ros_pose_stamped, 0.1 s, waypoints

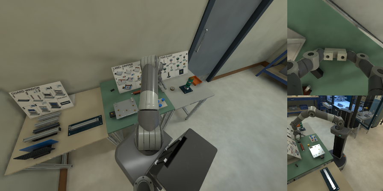R 444 -560 26, 0 0 -100, -99 -15 0, 40, tips 0 -33 175, 30 119 162, 0 30 177, -30 118 163. Base. Head -45 53. Camera -8 103 883, 42 -43 -80, -71 -70 0
pose: {position: {x: 0.4439, y: -0.5597, z: 0.0261}, orientation: {x: -0.757, y: 0.654, z: -0.001, w: 0.001}}
gripper: {position: 0.0397}
thumb: {thumb_x: 0.0000, thumb_y: -0.0326, thumb_z: 0.1753}
index: {index_x: 0.0303, index_y: 0.1189, index_z: 0.1619}
middle: {middle_x: 0.0000, middle_y: 0.0304, middle_z: 0.1773}
ring: {ring_x: -0.0303, ring_y: 0.1184, ring_z: 0.1626}
base: {forward: 0.0000, left: 0.0000, turn_left: 0.000}
head: {pan: -0.792, tilt: 0.925}

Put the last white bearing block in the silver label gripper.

pose: {position: {x: 0.4439, y: -0.5597, z: 0.0262}, orientation: {x: -0.752, y: 0.659, z: 0.002, w: 0.000}}
gripper: {position: 0.0247}
thumb: {thumb_x: 0.0000, thumb_y: -0.0100, thumb_z: 0.1675}
index: {index_x: 0.0303, index_y: 0.1110, index_z: 0.1679}
middle: {middle_x: 0.0000, middle_y: -0.0036, middle_z: 0.1643}
ring: {ring_x: -0.0303, ring_y: 0.1104, ring_z: 0.1686}
base: {forward: 0.0000, left: 0.0000, turn_left: -0.001}
head: {pan: -0.786, tilt: 0.925}
